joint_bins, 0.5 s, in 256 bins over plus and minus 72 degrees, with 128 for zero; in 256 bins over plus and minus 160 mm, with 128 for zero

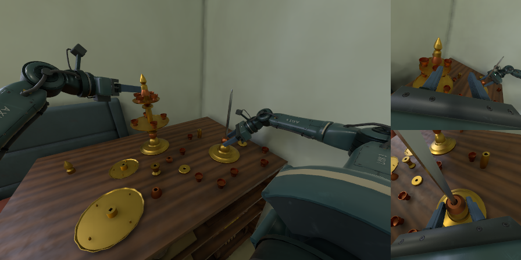R joints 86 99 -94 88 -47 55 -64, 429 -521 79, 58 45 -68, 61 -79 0, 49. L joints 88 -3 -50 53 -87 49 -27, 616 -180 348, 31 -92 -24, -95 -32 2, 60. Torso joints 264. Base. Head -39 29. Camera 100 -57 439, 68 -55 -48, -63 -78 0

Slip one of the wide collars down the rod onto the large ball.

130 135 136 128 126 139 130 127 128 128 128 128 128 128 128 139 128 128 128 128 128 128
